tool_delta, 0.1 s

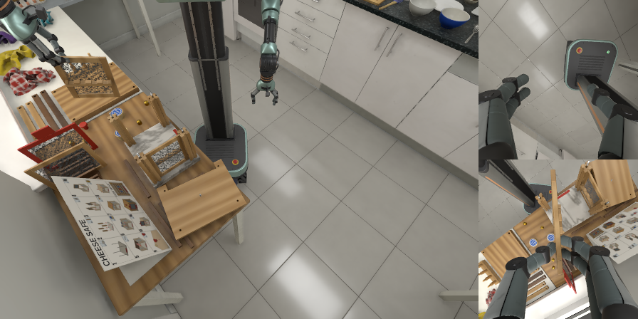R -548 442 627, 26 96 9, 19 4 -98, 1, tips 0 -9 145, 12 9 146, -12 9 147. L 114 904 890, 0 100 -1, -100 0 -1, 90, tips 0 54 145, 12 -53 147, -12 -53 147. Base. Camera 1734, -2 86 51, 100 2 0

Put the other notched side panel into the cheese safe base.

R523487517506511473499t500523486i500482491m500481490 L500500500500500500500t500500501i500500500m500500500 B500500500
